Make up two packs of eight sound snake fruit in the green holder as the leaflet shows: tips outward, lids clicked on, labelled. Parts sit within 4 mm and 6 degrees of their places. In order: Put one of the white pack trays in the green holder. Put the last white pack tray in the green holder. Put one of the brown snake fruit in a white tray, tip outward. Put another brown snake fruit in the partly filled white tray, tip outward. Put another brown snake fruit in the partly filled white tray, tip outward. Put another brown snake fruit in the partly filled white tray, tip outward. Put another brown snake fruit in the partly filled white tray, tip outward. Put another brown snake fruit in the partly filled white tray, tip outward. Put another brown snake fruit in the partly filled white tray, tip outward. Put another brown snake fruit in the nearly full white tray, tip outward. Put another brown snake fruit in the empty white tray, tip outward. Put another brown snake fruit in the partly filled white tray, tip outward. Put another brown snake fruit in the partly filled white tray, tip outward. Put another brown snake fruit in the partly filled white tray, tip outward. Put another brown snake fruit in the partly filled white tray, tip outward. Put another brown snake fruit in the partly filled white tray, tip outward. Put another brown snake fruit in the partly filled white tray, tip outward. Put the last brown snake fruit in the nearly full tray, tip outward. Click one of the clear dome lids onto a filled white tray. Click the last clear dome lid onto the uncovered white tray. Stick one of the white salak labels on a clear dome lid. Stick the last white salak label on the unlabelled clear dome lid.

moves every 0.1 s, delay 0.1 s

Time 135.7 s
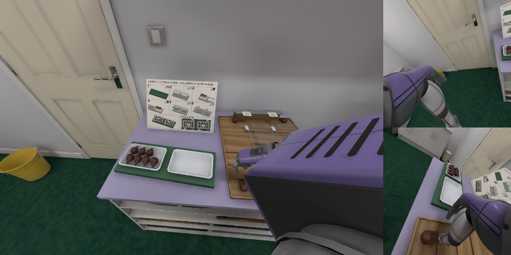C543 R555622313507600497409507540024t515520624i515574626m506543574r490540566e612573242 L366547223500600501556501417096t515512623i521394624m504394625r487393622e400558164 E466542

R503502496
hold
hold
R500510500t500496500i500504500
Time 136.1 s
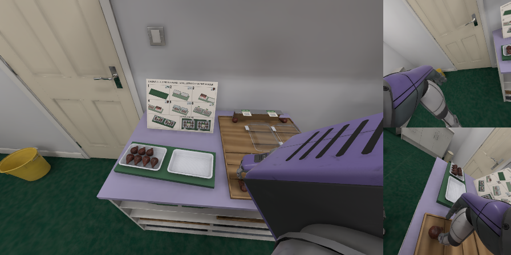C543 R557623311507600497408508539024t515520624i515574626m506543574r490540566e612572241 L366547223500600501556500417096t515512623i521394624m504394625r487393622e400558163 E466542

R500520501
R500525501i500503500
R500525501
R500520500
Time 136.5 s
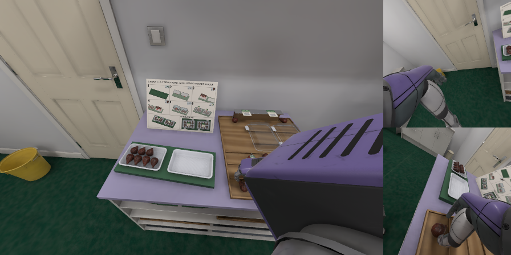C543 R557633311507600497408508539029t515516624i515578626m506543574r490540566e610575241 L366547223500600500556500417096t515512623i521394624m504394625r487393622e400558163 E466542

R500515500
R500513500
R501511500
R500506500
